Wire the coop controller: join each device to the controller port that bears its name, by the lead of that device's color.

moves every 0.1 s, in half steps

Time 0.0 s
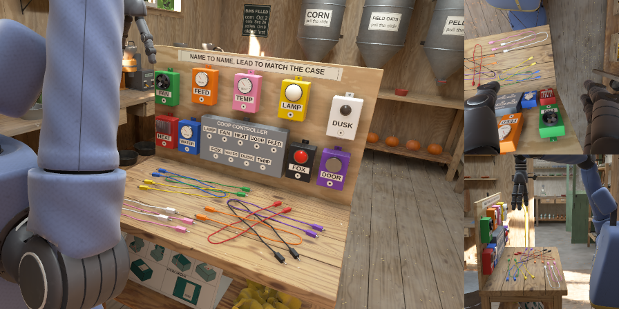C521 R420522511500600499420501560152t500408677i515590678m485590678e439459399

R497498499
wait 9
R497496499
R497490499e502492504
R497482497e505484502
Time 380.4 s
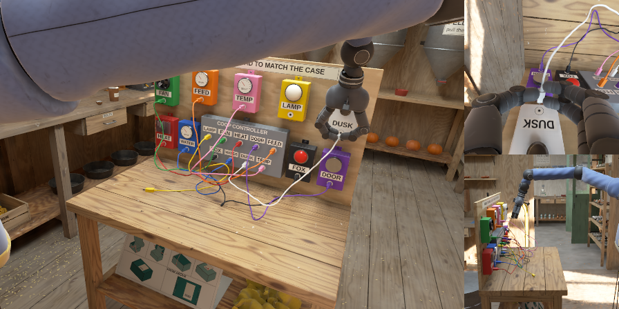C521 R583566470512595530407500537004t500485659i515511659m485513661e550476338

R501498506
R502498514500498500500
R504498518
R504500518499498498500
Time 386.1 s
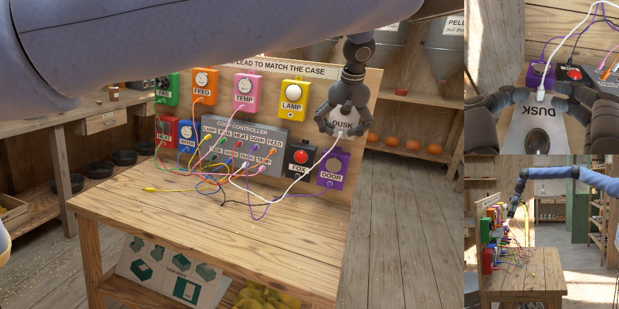C521 R585564477511595531406500533036t500470659i515528660m485528660e549475344

R469460450e502490455
R448458438500492500500e502488436
R428458427498484501500e503496422
R413466423498474501500e503506418
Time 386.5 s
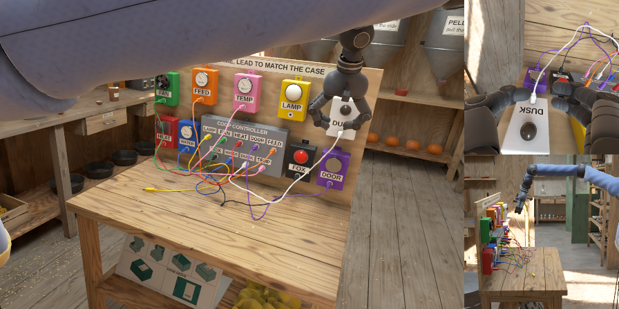C521 R578557465511594531405501530034t500471659i515528660m485528660e550473328

R399478427498464501500e502512420
R389490433496460502500e500514432
R383498445496458502500e500514445
R376504459496458502500e500512465
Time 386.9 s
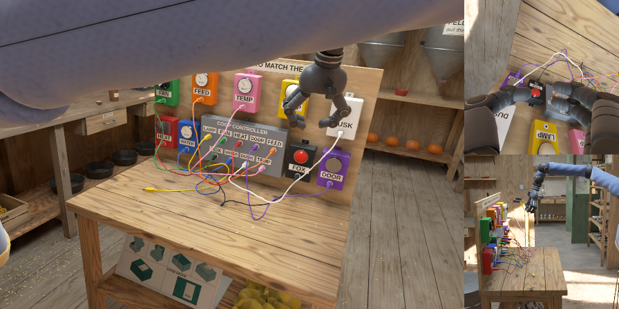C521 R555553450503595532400502504034t500471659i515528660m485528660e550475312

R372510469496458502500e500510480
R372514483498458501500e500506496
R370518494499458503500e501500513
R370524503497460503500e502496530
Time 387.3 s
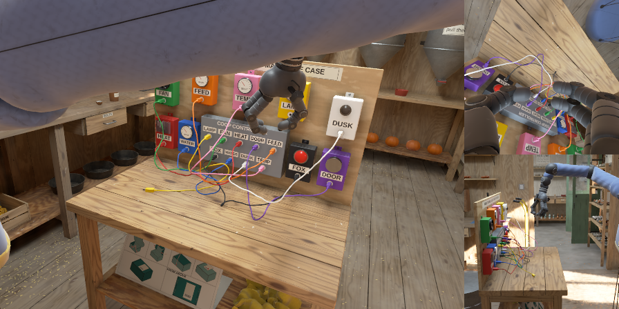C521 R525556444493595530405503469034t500471659i515528660m485528660e550475311

R371528510496460502500e504494542
R371532516498458501500e502492554
R376536520499458503500e503496565
R378544526499458503500e500498579
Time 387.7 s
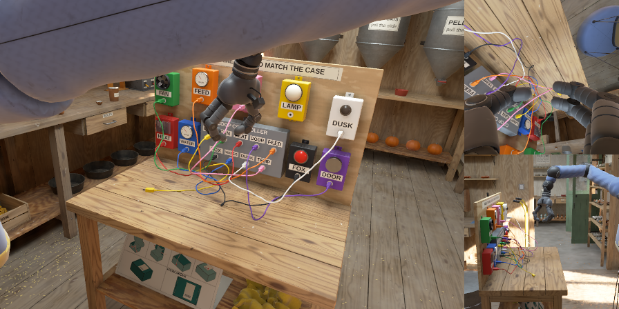C521 R497564447485596525419502442034t500471659i515528660m485528660e549472324

R381550533498460501500e500500592
R386554540500460500500e494504604
R391558544501458502500e490508610
R395564549501458502500e486514616
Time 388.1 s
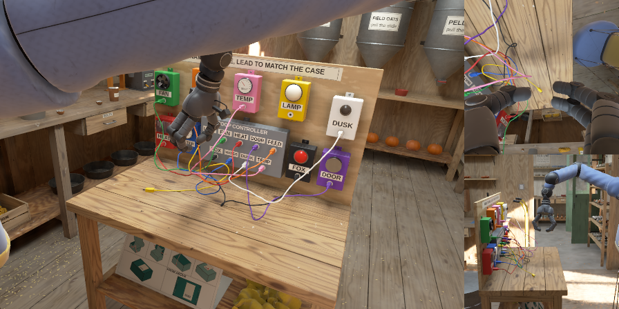C521 R476575453479596519437502422034t500471659i515528660m485528660e547470348

R398568552500460500500e476520629
R402572555500460500500e469526632
R408574559500460500500e464532630
R416576562500460500500e461538625
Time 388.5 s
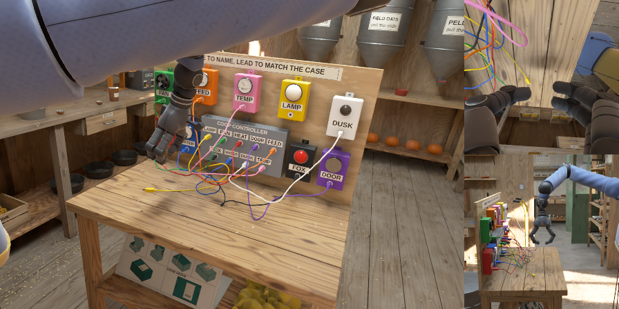C521 R452592467474596510467501406034t500471659i515528660m485528660e540474378

R422582566501460502500e452544624
R441588570500460500500e449548617
R459592571502464499500e447554607
R474588560502476499500e463554578
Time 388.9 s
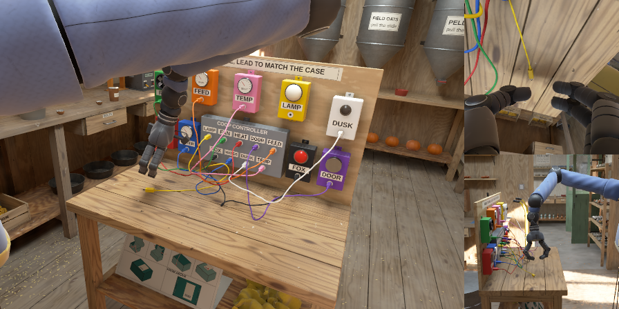C521 R440609480472596501494499400034t500471659i515528660m485528660e528483405

R486576541e476552550
R493558523e490540526
R496538511
R497520503502500499500
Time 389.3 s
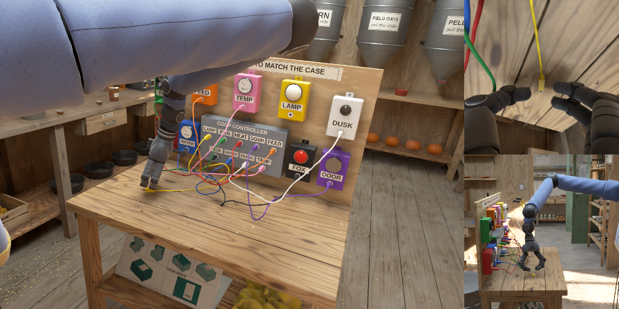C521 R438624488472596499501499400034t500471659i515528660m485528660e524492413

hold
hold
hold
hold
R499498498
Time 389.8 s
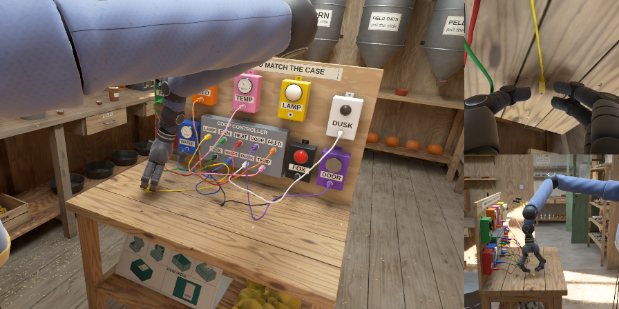C521 R438626488472596500501500400034t500471659i515528660m485528660e524492414

hold
R499500498
hold
hold
hold
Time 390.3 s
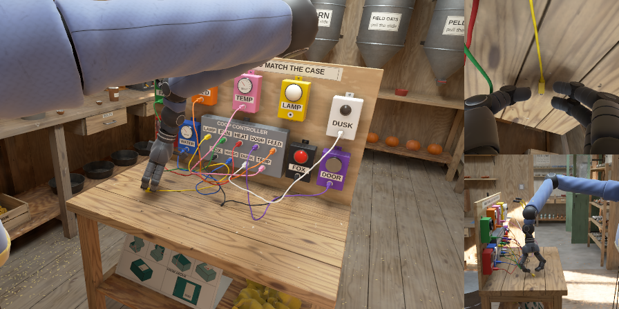C521 R438626488472596500501500400034t500471659i515528660m485528660e524493413

R502506499500496500500t500506500i500495500m500495500
R504516500502494499500
R504524500502496499500i500495500m500495500
R502524499500498500500t500503500i500495500m500495500
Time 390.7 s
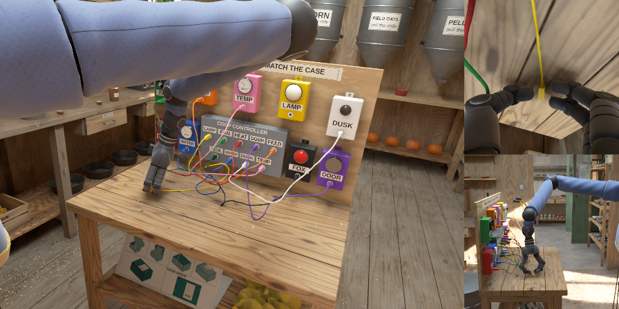C521 R439630488472596499504501400024t500476659i515523660m485523660e524495414

R497516499500498500500i500495500m500495500
R496506502t500502500i500495500m500495500
Rt500503500i500496501m500495500
R498502501t500504500i500497501m500495500
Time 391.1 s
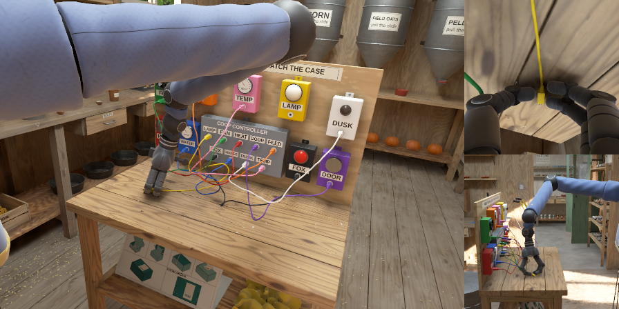C521 R439632488473596499505500400017t500479659i515517658m485518660e524496415

Rt500504500i500497502m500495500
Rt500504500i500497502m500495500
Rt500504500i500497502m500495500
Rt500499500i500497502m500500499
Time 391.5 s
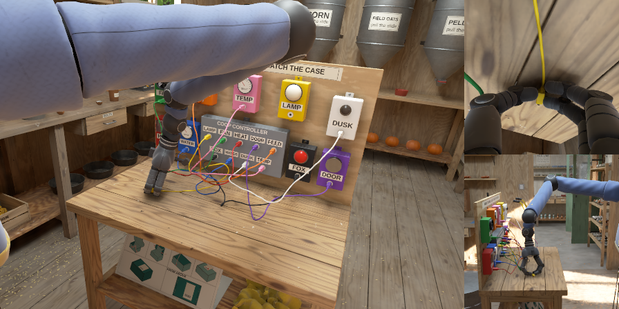C521 R439632488473596499505500400008t500483659i515514659m485513661e524496414

Ri500497501m500501499
Ri500496501
hold
Ri500497501
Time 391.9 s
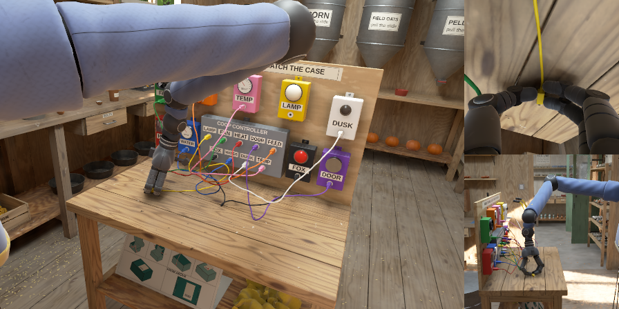C521 R439632488473596499505500400009t500481659i515511659m485514660e524496415

Ri500497501
hold
Rt500502499i500502501
Rt500509496i500497499m500495498
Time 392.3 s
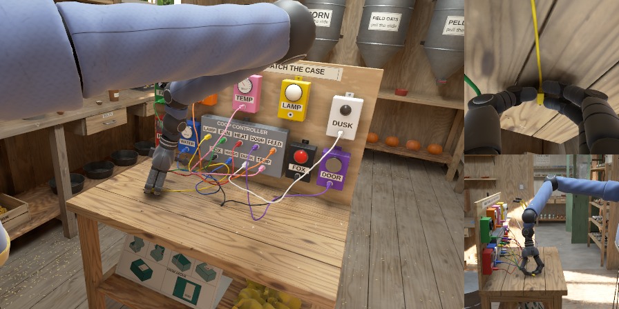C521 R439632488473596499505500400008t500481659i515509659m485514660e524496415

Rt500516491i500491495m500489494
Rt500519488i500486493m500485492
Rt500518489m500485492
hold
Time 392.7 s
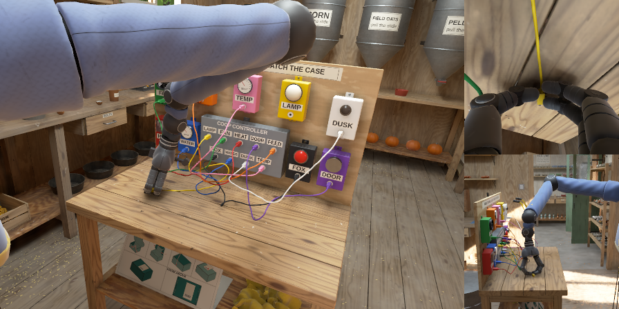C521 R439632488473596499505500400004t500485658i515509658m485513659e524496414

Rt500518488i500486493m500484492
Rt500519488
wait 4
R491494495500502500500
R486486489500504500500
R482472480500506500500t500518488
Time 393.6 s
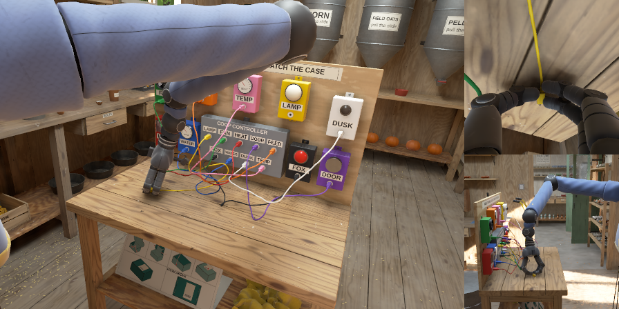C521 R439632487473596499504500400004t500485659i515509659m485513660e524496414

R479462468500508500500t500515491i500488494m500487493
R477456453500510500500t500514492i500489495m500487494e521476469
R475454439500512500500t500514491
R479454428498514501500i500488494
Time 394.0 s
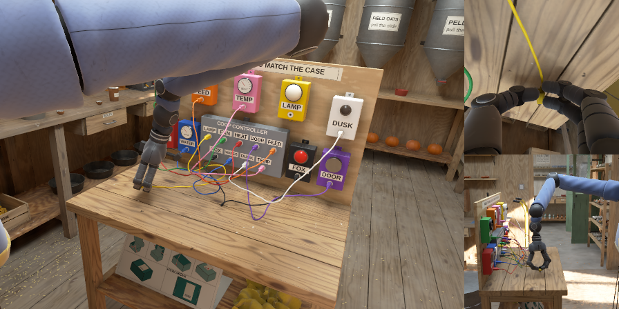C521 R435624479473596502497501400004t500485659i515509660m485513660e528491407

R484458424498514501500t500516490i500487493m500486493
R497460425498514501500t500518489i500486492m500485492e530480445
R507456427498514501500t500520487i500484490m500483490
R521448434498514501500t500521486m500482489
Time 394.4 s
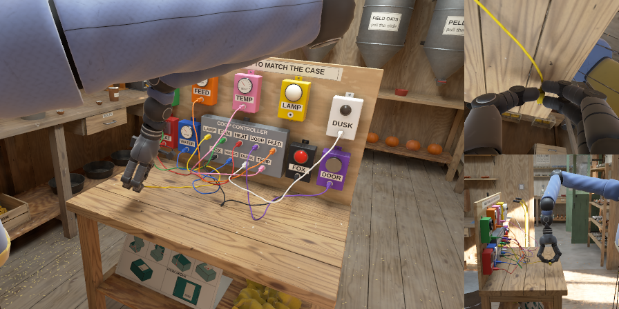C521 R434613460473596505484501401004t500485659i515509661m485513661e535486395

R533444441498514501500i500483489
R542444453498514501500
R547446459498512501500e529470413
R544450467498510501500
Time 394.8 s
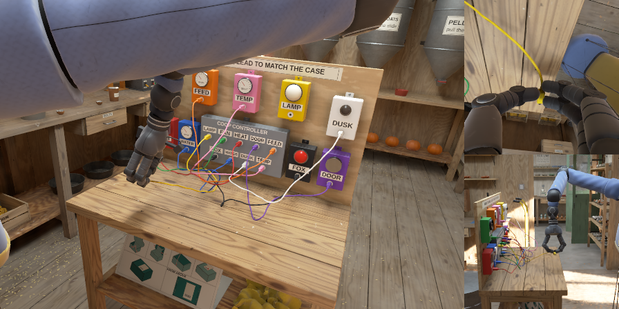C521 R442602450473596508474501403003t500485659i515509661m485513661e543479376

R538458472497510499500
R528468479499508498500
R518476487499506498500t500519487i500484490m500483490
R508488494t500518488i500485491m500484491
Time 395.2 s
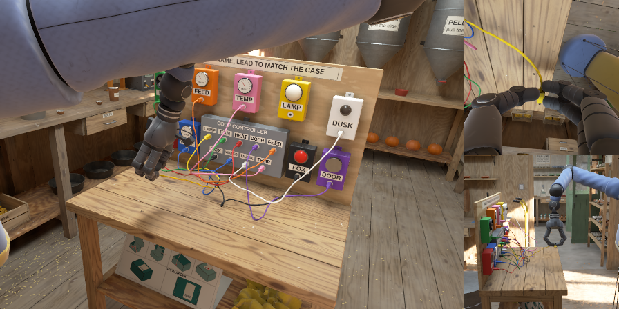C521 R450594444474596510467501406003t500485659i515509661m485513661e546476364

Rt500515490i500487492m500486492
R497498499
hold
hold
hold
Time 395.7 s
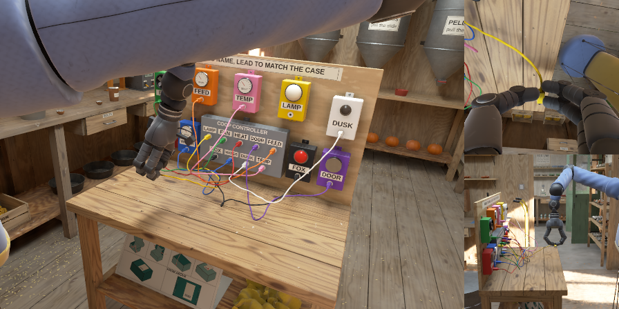C521 R451593444474596509467500406004t500485659i515509661m485513661e546476363

R506490499
R520480500500502500500
R536470497500508500500
R548462494500516500500e511488436
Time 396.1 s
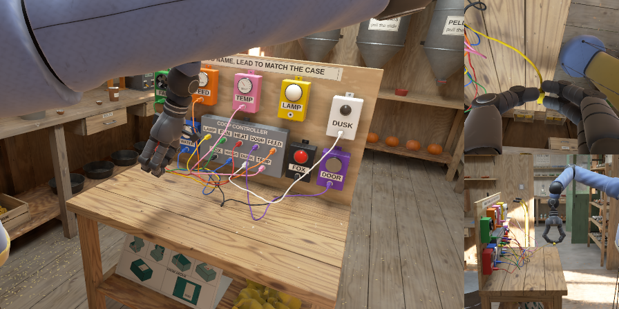C521 R456590444474596510464500407004t500485659i515509661m485513661e547475358

R566448495500530500500e512486418
R579438495500542500500e511492407
R586436497500548500500t500516490i500486492e508496409
R589438502498550501500t500518488i500485491m500484491e505496419
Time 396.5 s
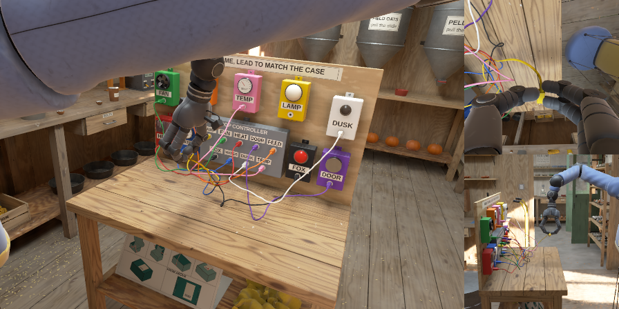C521 R471579443477596517443501418004t500485659i515509661m485513661e549472338

R591440508497552499500t500520487i500483490m500482490e503496433
R593444513499552498500t500521486i500483489m500482489e499496448
R594448519499550498500e500498461
R595452526499550498500m500481489e498494477
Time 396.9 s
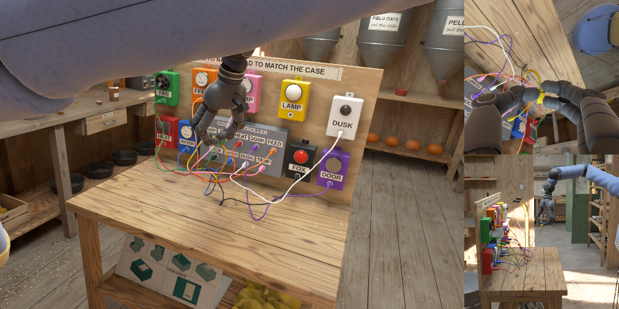C521 R492567446484596524415499447003t500485660i515509661m485513661e549471326

R595458532499552498500e498492490
R595462536499552498500e497492503
R596466543499550498500e495488518
R593470551499550498500
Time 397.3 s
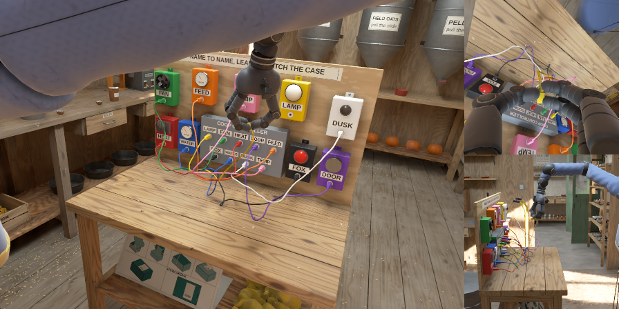C521 R514558453494596527401499483003t500485660i515509661m485513662e548468326

R588478559498552496500
R581488569498552496500e494488564
R570502583500548496500e490488581
R556512591501542497500e487494593
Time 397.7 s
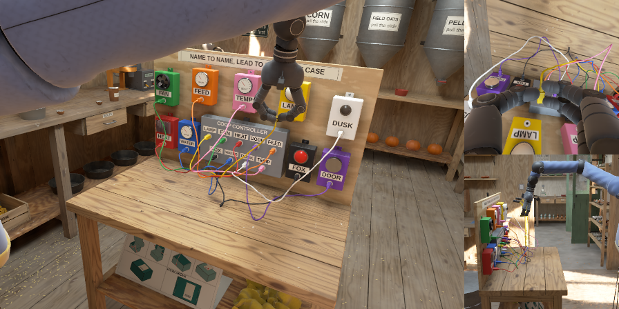C521 R536555469506596526403499526003t500485660i515509661m485513662e546465340

R540516585501526497500e488502586
R529514570e492508569
R520508550e493508549
R511504535
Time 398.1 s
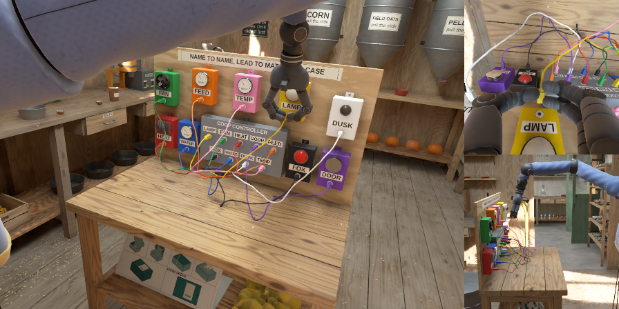C521 R545559485509596525407499537003t500485660i515509661m485513662e544465355

R502502519t500520486i500483489m500482489
Rt500517489i500486491m500485491
Rt500516490i500487492m500486492
hold
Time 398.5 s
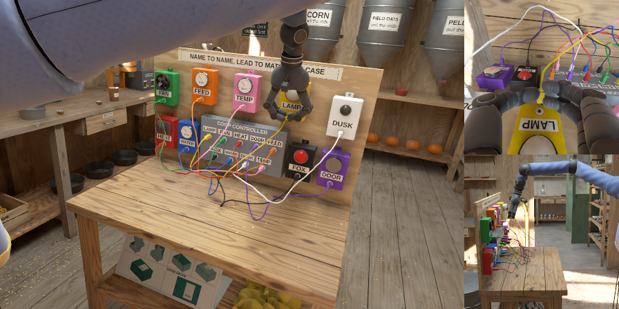C521 R545559487510596526407499537003t500485660i515509661m485513662e544465357

hold
hold
R500492509494498501500
R503486516490498502500
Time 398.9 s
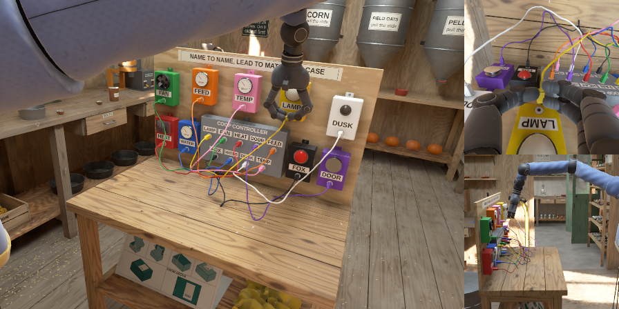C521 R546558489509597523407500536003t500485660i515509661m485513662e543464359

R502488519t500517489i500486491m500485491
R500494511t500516490i500487492m500486492
R500496504
R501496506
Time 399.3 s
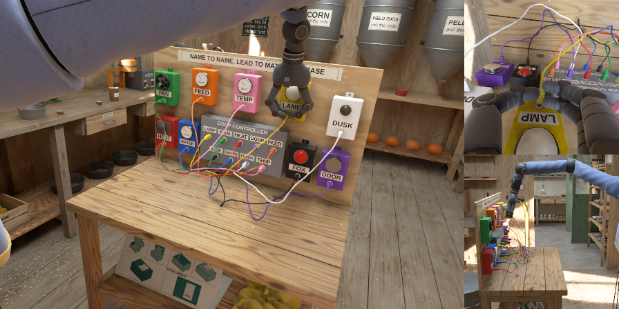C521 R547558491508597522407500536003t500485660i515509661m485513662e541463364

R501496508
R499496507
R498498505
Rt500518489i500485491m500484491
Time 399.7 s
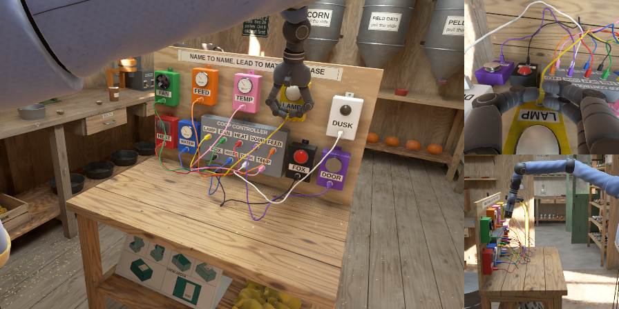C521 R547558492508597522407500536003t500485660i515509661m485513662e541463365

Rt500519487i500484490m500483490
Rt500521485i500482488m500481488
hold
R498498505
R500498509
R500498511
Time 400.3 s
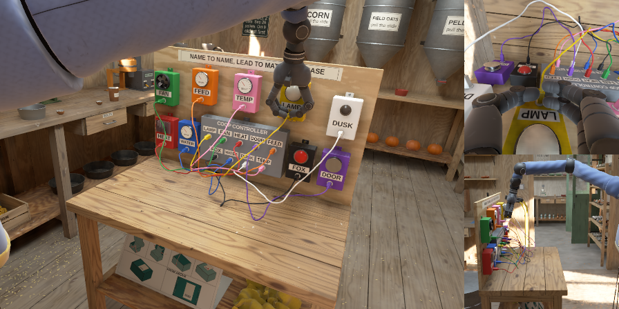C521 R547558493508597522407500536003t500485660i515509661m485513662e541464366

R503498512
R503498512
R501496513
hold
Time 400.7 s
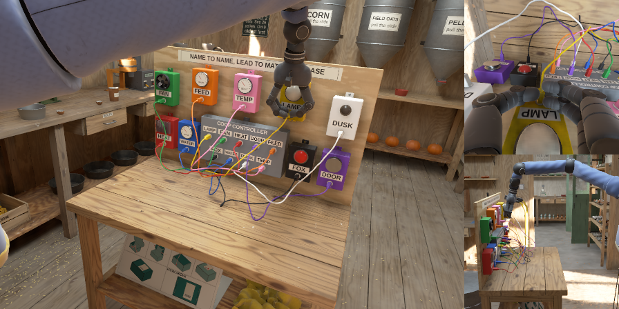C521 R548558494508597521407500536003t500485660i515509661m485513662e540464367

R501498513500500500500
hold
R501496513
R502496510500500500500t500521486i500483489m500481489
R501496506t500513490i500491492m500489492
R498498501t500498496i500506497m500503497
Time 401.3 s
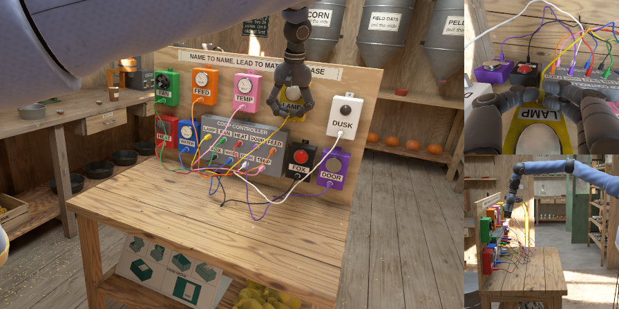C521 R548558494508597521407500536004t500485659i515509661m485513661e540464367

R497498499t500487499i500513498m500513499
Rt500485500i500516500m500515500
Ri500516501m500513501
R493492494t500495501i500509501m500506500
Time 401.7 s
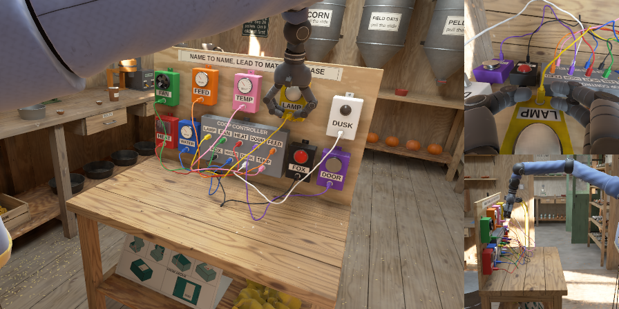C521 R548558494508597521407500536033t500471658i515526660m485527660e540464367

R492488488t500499500i500504500m500501500
R490486483
R482482469e505492476
R470480452e507490462
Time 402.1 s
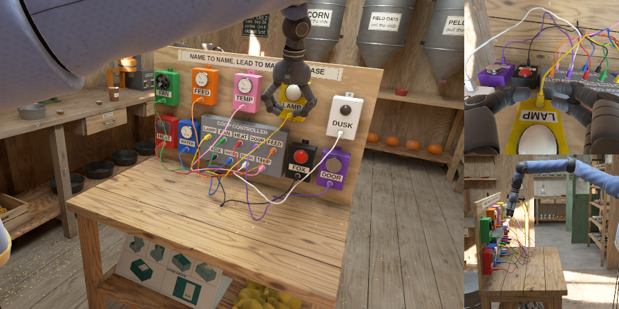C521 R545555488508597521407500536035t500471658i515528660m485528660e541462363

R457478434e512496444
R448482418e514496433
R442482410e504476426
R439486407e502478425
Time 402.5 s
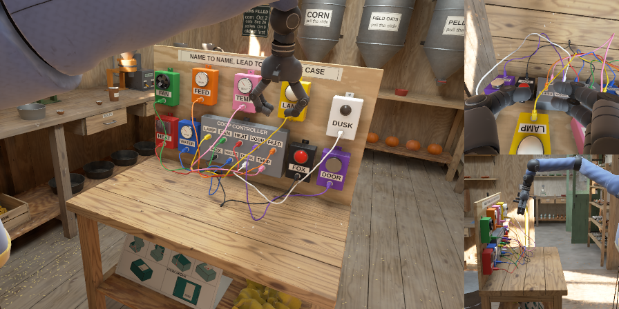C521 R534552470509597522407501536034t500471658i515528660m485527660e543458347

R434490407e507496427
R436494406i500499500e509508426
R438494405e509512426
R437494408e508514429
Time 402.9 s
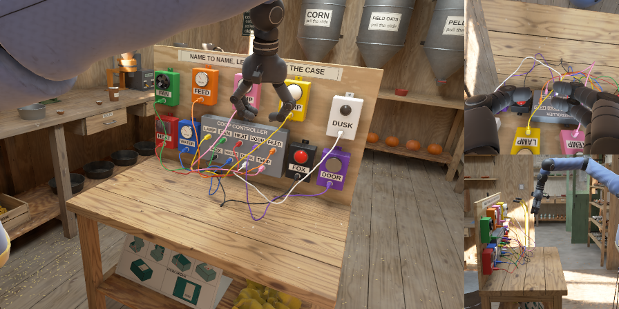C521 R521551449509597522407501536034t500471658i515527660m485527660e544458329

R444492420e502504440
R454494435e492486449
R464496453e492486462
R475496468
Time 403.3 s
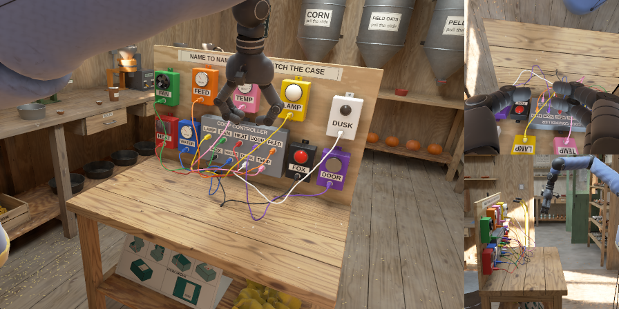C521 R512550436509597522407501536034t500471658i515527660m485527660e543456318

R488496483
R496498495
hold
R496496502498500501500
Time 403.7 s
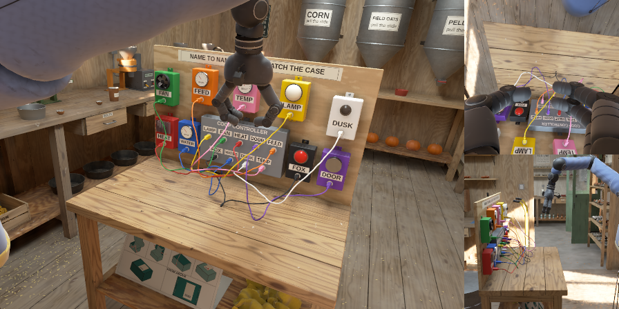C521 R512550435508597521407500536034t500471658i515527660m485527660e543456317

hold
hold
hold
hold
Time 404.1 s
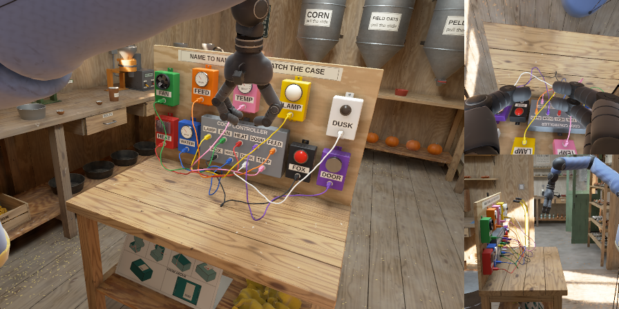C521 R512550435508597521407500536034t500471658i515527660m485527660e543456317

hold
hold
hold
hold
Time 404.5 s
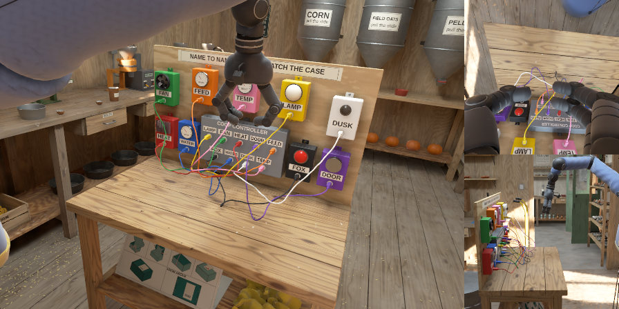C521 R512550435508597521407500536034t500471658i515527660m485527660e543456317

done
